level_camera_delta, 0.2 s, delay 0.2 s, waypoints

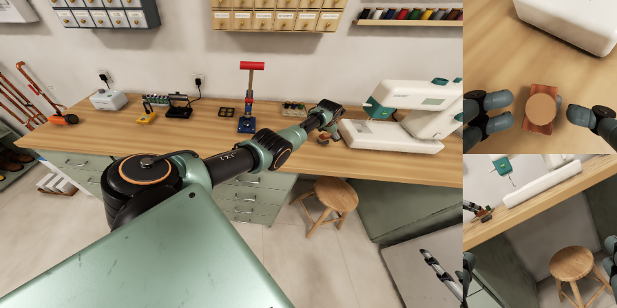R 610 538 68, 24 15 96, 88 38 -28, 126, tips 0 -75 146, 12 74 147, -12 74 147. L 473 487 600, 50 77 39, 45 15 -88, 47, tips 0 33 130, 12 -32 133, -12 -31 132. Camera 1462, 0 73 69, 100 0 0

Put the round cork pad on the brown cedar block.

R500500500500500500500 L480450480500500501519t500510512i500491510m500491510
